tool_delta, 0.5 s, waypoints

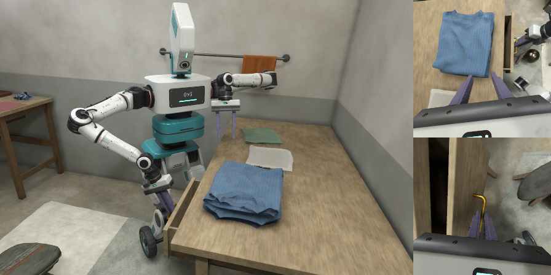R -128 741 935, 43 90 -10, -88 44 20, 10. L 106 446 1106, 6 94 -35, -100 8 4, 54. Base. Camera 1432, 1 38 93, 100 -3 0

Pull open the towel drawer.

R500567467498500501496 L500501499500500500500
